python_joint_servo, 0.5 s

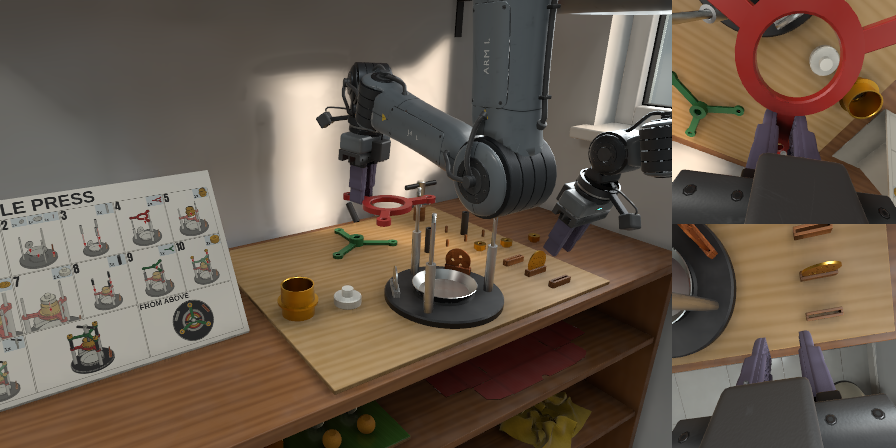R joints -26 26 -69 118 72 -52 -1, 146 -101 121, 37 0 -93, 0 -100 0, 30. L joints -10 -2 -4 117 -18 -103 -139, 377 197 208, 8 3 -100, -34 94 0, 15. Torso joints 656. Base. Camera -401 715 505, 80 -48 -36, -51 -86 -1
right.servo_j([-0.449, 0.451, -1.200, 2.066, 1.255, -0.912, -0.023])
right.gripper.move(0.030)
left.servo_j([-0.173, -0.030, -0.067, 2.041, -0.319, -1.805, -2.424])
left.gripper.move(0.015)
torso.move(0.656)
base.move(0.000, 0.000, 0.000)

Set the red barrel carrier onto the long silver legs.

right.servo_j([-0.449, 0.452, -1.201, 2.067, 1.256, -0.911, -0.024])
left.servo_j([-0.215, -0.013, -0.375, 2.165, -0.380, -1.910, -2.385])
left.gripper.move(0.000)
